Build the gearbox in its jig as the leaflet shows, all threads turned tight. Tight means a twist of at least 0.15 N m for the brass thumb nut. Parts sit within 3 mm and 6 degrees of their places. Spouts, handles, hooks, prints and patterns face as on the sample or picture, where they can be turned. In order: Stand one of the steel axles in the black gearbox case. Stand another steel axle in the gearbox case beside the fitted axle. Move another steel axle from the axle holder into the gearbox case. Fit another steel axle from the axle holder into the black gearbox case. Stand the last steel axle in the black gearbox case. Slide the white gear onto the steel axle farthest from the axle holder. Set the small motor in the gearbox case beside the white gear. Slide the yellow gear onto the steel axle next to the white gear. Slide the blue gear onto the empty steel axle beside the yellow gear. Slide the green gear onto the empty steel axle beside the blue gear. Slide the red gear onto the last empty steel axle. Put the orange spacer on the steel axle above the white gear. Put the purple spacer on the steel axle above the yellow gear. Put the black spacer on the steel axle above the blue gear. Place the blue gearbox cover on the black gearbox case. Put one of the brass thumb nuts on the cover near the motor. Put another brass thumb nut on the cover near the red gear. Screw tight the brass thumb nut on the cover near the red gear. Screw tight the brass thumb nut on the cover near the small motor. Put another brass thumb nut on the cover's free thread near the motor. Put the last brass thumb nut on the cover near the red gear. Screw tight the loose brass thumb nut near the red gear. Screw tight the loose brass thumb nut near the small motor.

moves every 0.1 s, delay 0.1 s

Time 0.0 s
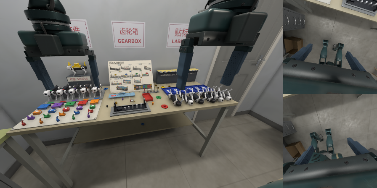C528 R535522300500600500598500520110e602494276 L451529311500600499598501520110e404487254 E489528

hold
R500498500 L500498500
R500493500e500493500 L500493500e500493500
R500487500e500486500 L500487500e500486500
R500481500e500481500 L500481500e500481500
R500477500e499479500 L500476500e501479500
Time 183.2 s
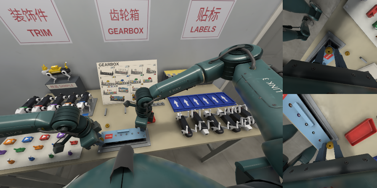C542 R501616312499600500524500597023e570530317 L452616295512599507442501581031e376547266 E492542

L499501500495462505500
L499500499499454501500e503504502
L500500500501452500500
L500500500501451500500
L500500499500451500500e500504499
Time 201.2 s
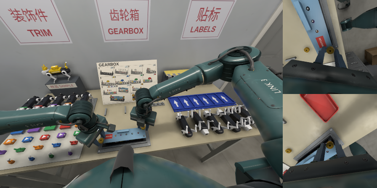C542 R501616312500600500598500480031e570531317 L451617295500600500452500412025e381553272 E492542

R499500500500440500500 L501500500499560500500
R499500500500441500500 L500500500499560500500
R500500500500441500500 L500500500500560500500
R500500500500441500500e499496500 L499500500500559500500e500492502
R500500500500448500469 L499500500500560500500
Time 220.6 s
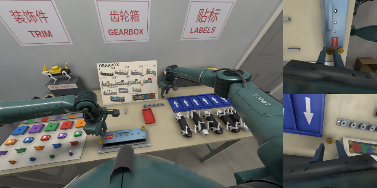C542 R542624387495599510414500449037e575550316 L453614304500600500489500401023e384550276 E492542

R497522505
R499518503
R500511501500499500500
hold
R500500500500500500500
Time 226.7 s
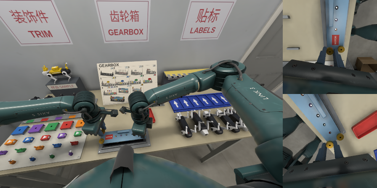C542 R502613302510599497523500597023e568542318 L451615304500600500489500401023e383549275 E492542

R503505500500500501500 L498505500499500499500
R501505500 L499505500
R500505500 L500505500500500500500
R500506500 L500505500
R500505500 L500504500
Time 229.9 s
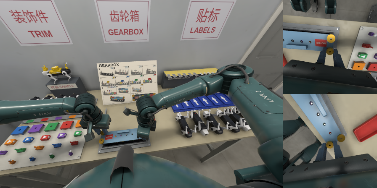C542 R502616302499600500520500598023e575544317 L451618304500600499403501524023e383546276 E492542

R500500500500504500500 L500502500500560500500
R500501500500525500500 L500502500500559500500e501494502
R500501500500547500500 L500502500500559500500
R500501500499557500500e500506499 L500502500500559500500
R500501500499559500500 L500502500500559500500
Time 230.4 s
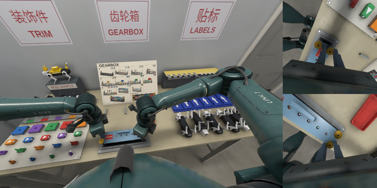C542 R502617302499600501562500578023e575546316 L451618304500600499468501595023e384543277 E492542

R500501500499560500500 L500502500500560500500
R500502500499560500500 L500502500500560500500e501493502
R500502500500560500500 L500502500500560500500
R500502500500559500500 L500502500500560500500
R500502500499559500500 L500502500500560500500
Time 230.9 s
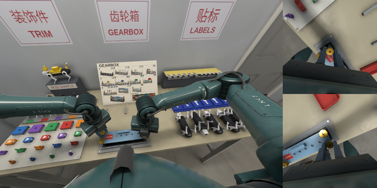C542 R502617302499600501598501478023e576550316 L451618304500600499571501570023e384540278 E492542

R500502500499560500500e502508498 L500502500500559500500e502495500
R500502500500560500500 L500502500500559500500
R500502500500560500500 L500502500500560500500
R500502500500559500500 L500502500500560500500
R500502500500559500500 L500501500500552500510e501494501
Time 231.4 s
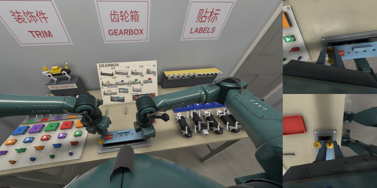C542 R502617302499600500523500403023e577555315 L451619304500600500594500467023e385538278 E492542

R500502500500560500500 L500500500499510500508
R500502500499560500500 L500498500499465500500
R500502500499559501500 L500498500500444500500
R500502500500559500500e502509498 L500500500500441500500e499503499
R500501500500560500500 L500500500500441500500
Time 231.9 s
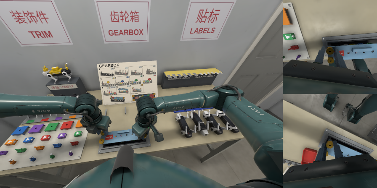C542 R502617302499600500423499436023e577562313 L451619304500600499600500494031e385539278 E492542

R500501500500560500500 L500499500500440500500
R500501500499559500500 L500500500500440500500
R500501500499559500500 L500501500500441500500e498503500
R500501500500560500500 L500500500500441500500
R500501500500552500510 L500500500500441500500
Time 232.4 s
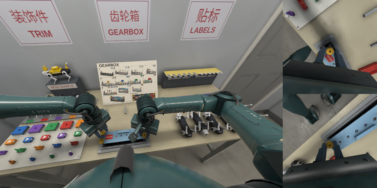C542 R502617302499600500409499541023e577568311 L451618304500600499550501587031e384540278 E492542

R500501500500510500508 L500500500500441500500
R500500500500465500500 L500500501500440500500e499503499
R500499500500444500500 L500500500500440500500
R500500500500441500500 L500500500500440500500
R500500500500441500500 L500500500500441500500
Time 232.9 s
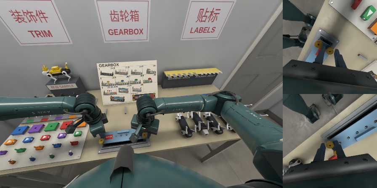C542 R502617302499600500401499515031e577568311 L451618304500600499443501582031e383543277 E492542

R500500500500441500500 L500501500500441500500e501504500
R500500500500441500500 L500500500500441500500
R500500500500441501500e500485504 L500500500500441500500
R500500500500440501500 L500500500500440500500
R500500500501440500500 L500500500500440500500
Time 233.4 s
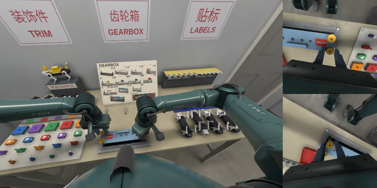C542 R502617302499600500442499418031e577561313 L451618304501600499401501486031e383546276 E492542

R500500500501440500500 L500500500500441500500
R500500500500440500500 L500500500500441500500e501503500
R500500500500441500500 L500501500499440500500
R500500500500445500500 L500500500500444500500
R500500500500465500500 L500500500500465500500
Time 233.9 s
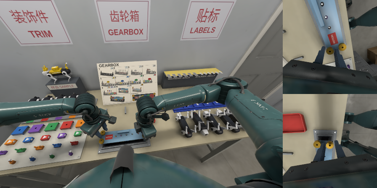C542 R502617302499600500548501412031e577555315 L451618304501600499469499405031e383549275 E492542

hold
R500500500
hold
R500500500500496500500 L500500500500504500469
R500500500500475500500 L500500500500525500500
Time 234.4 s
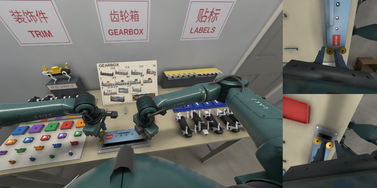C542 R502617302499600500567501426031e577554315 L451618304501600499487500401030e383550275 E492542

R500500500500453500500 L500500500500547500500e501494502
R500500500500443500500 L500500500500557500500
R500500500500441500500 L500500500500560500500
R499500500500441500500 L500500500500560500500e501494502
R500500500501440500500 L500500500500560500500
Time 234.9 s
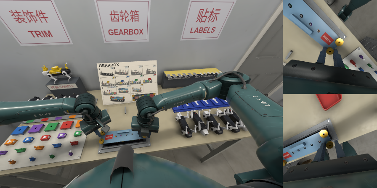C542 R502617302499600500600501505031e576550316 L451618304500600499414500448023e383548275 E492542

R500500500500440500500 L500500500500560500500
R500500500500441500500 L500500500500559500500e501494502
R500500500500441500500 L500500500500559500500
R500499500500449500469 L500500500500559500500e501493502
R500500500500490500500e500495501 L500500500500560500500
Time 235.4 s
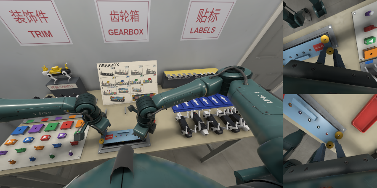C542 R502617302499600500541500591031e575546316 L451618304500600499416501554023e383545277 E492542

R500500500500534500500 L500500500500560500500
R500500500500555500500 L500500500500559500500e500493501
R500500500500559500500 L500500500500559500500
R500500500500559500500 L500500500500560500500
R500500500500560500500 L500500500500560499500
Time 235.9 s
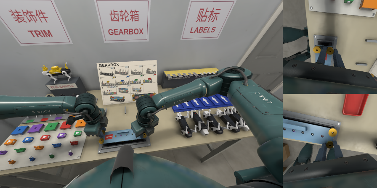C542 R502617302499600500594501533022e575547316 L451618304500600499523501597023e384541277 E492542

R500500500500560500500 L500500500500560500500e500495501
R500500500499559500500 L500500500500559500500
R500500500499559500500 L500500500500559500500e501493501
R500500500500560500500 L500500500500560500500
R500500500500560500500 L500500500500560500500
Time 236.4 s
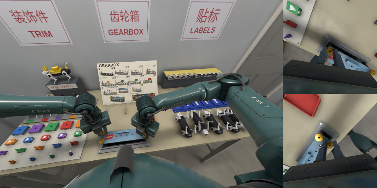C542 R502617302499600500579501438022e576552315 L451618304500600499594500533023e384539278 E492542

R500500500500560500500 L500500500500560500500
R500500500500560500500 L500500500500560500500e501494501
R500500500500559500500 L500500500500551500510
R500500500499559500500 L500500500500510500508
R500500500499560500500e502509497 L500500500500465500500
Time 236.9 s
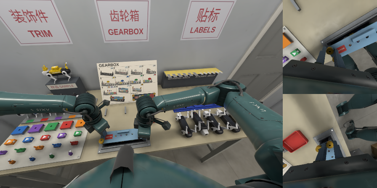C542 R502617302499600500468500405022e577559314 L451618304500600499583499444031e385537278 E492542

R500501500500560500500 L500500500500444500500
R500501500500559500500 L500500500500441500500
R500500500500559500500 L500500500500441500500e499502499
R500500500500559500500 L500500500500441500500
R500500500500559501500 L500500500500441500500
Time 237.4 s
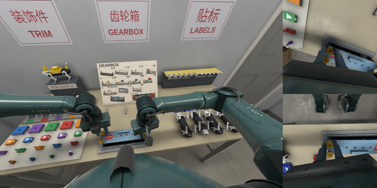C542 R502617302499600500403500476022e577564312 L451618304500600499593500537031e384539278 E492542

R500500500500559501500e501512495 L499500500500441500500
R500500500499560500500 L500500500500440500500
R500500500499551500510 L500500500500440500500e499504499
R500500500500510500509 L500500500500441500500
R500500500500466500500 L500500500500441500500
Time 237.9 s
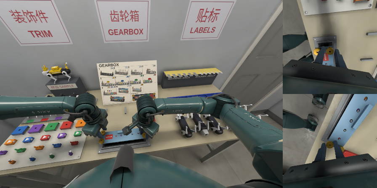C542 R502617302499600500426500567030e577571309 L451618304500600499507501600031e384542277 E492542

R500500500500445500500 L500501500500440500500e499503499
R500501500500440500500 L500500500500440500500
R500500500500440501500 L500500500500441500500
R500500500500441501500 L500500500500441500500
R500500499500440500500e499485505 L500500500500440500500e499504500
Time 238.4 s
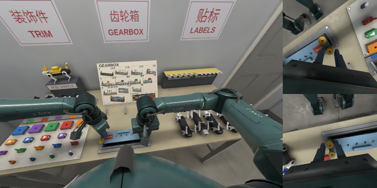C542 R502617302499600500408499461031e578564312 L451618304501600499408501540031e383545276 E492542

R500500500501440500500 L500500500500440500500
R500500500500441500500 L500500500500441500500
R500500500500441500500 L500500500500441500500
R499500500500441500500 L500500500500441500500e501503500
R500499500500441500500 L500500500500441500500
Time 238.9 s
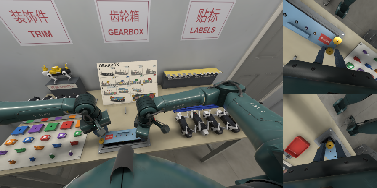C542 R502617302499600500484500401031e577558314 L451618304501600500417500444031e383548275 E492542

R500500500500441500500 L500500500500441500500
R500500500500444500500 L500500500500444500500
R500500500500465500500 L500500500500465500500
R500500500500488500500
hold
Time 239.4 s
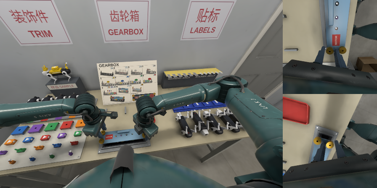C542 R502617302500600500565500424031e576554315 L451618304500600500489500401031e382550275 E492542

R500500500 L500500500500500500500
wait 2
R500500500500475500500 L501500500500525500469e501495502
R500500500500450500500 L501500500500550500500
R500500500500442501500 L500500500500559500500
R500500500500441500500 L500500500500559500500e501494502
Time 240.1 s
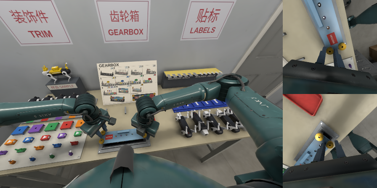C542 R502617302499600500592501462031e576552315 L451618304500600500445500416023e383549275 E492542

R500500500500440500500e497489502 L500500500500559500500
R500500501500440500500 L500500500500560500500
R500500500500441500500 L500500500500560500500
R500500500500441500500 L500500500500559500500
R500499500500440500500 L500500500500559500500e501494502
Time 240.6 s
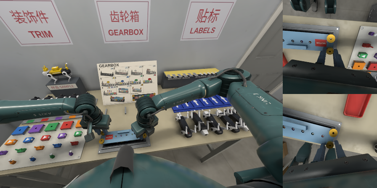C542 R502618302499600500567501574031e575547316 L451619304501600499403501523023e383546276 E492542

R500500500501448500469 L500500500500560500500
R500500500500490500500 L500500500500560500500
R500500500500535500500 L500500500500560500500e501493502
R500500500500556500500e501506499 L500500500500559500500
R500500500500559500500 L500500500500559500500
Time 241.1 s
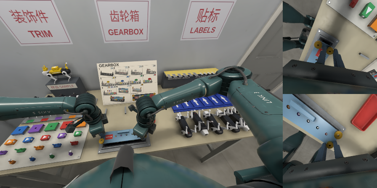C542 R502617302500600500571500571023e575547316 L451618304500600499479501598023e384542277 E492542

R500500500500559500500 L500500500500559500500
R500500500500560500500 L500500500500560500500
R500500500500560500500e503507499 L500500500500560500500
R500500500500560500500e501502500 L500500500500560500500e501494501
R500500500500560500500 L500500500500560499500
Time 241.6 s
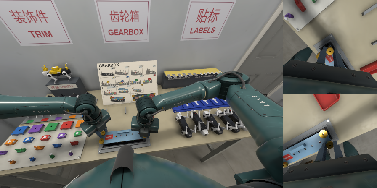C542 R502617302500600500598500478023e576550316 L451618304500600499571501570023e384541278 E492542

R500500500500559500500 L500500500500559499500
R500500500500559501500 L500500500500559500500e501495501
R500500500500560501500 L500500500500560500500
R500500500500560500500 L500500500500559500500e501495501
R500500500499559500500 L500500500500551500510
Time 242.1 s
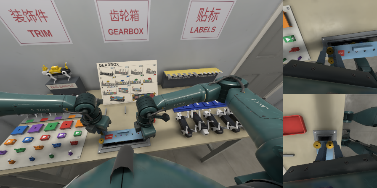C542 R502617302499600500512500401023e577555315 L451618304500600499590500456023e385537278 E492542

R500500500499559500500 L500500500500510500508
R500500500500560500500 L500500500500466500500e500501500
R500500500500559500500 L500500500500445500500
R500500500499559500500 L500501500500441500500
R500500500499560500500 L500501500500440500500
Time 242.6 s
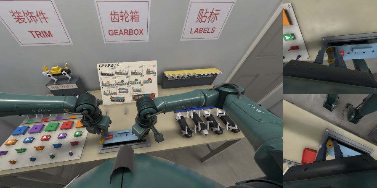C542 R502618302499600500423500436023e577561313 L451619304500600499600500493031e385538278 E492542

R500500500500560500500 L500500500500440500500e498504499
R500500500500560500500 L500500499500440500500
R500500499500559500500 L500500500500441500500
R500500499500559500500 L500500500500441500500e499504499
R500500500500551500510 L500500500500441500500
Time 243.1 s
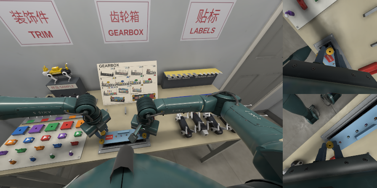C542 R502618302499600500414499551023e577570310 L451619304500600499540501592031e384542277 E492542

R500499500500510500508 L500499500500440500500
R500500500500466500500 L500500500500440500500e499502499
R500500500500445500500 L500500500500441500500
R500500500500441500500 L500500500500441500500
R500500500500440500500 L500500500500440500500
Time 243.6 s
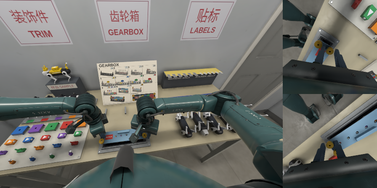C542 R502617302499600500400499504031e577566311 L451618304501600499435501576031e383544277 E492542

R500500500500441501500 L500500500500441501500
R500500500500441500500 L500500500500441500500e501503500
R500500500500440500500 L500500500500440500500
R500500500500440500500 L499500500500440500500
R500500500500441500500e500487504 L500500500500441500500
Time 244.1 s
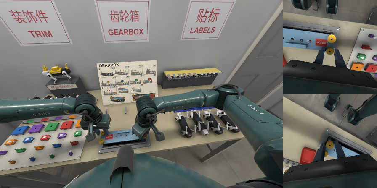C542 R502617302499600500452500412031e577560313 L451618304500600499403500474031e383547276 E492542

R500500500500441500500 L500500500500441500500
R500500500500440500500 L500500500500440500500e501503500
R500500500500440501500 L500501500500440500500
R500500500500445501500 L501500500500445500500
R500500501500466500500 L500500500500465500500
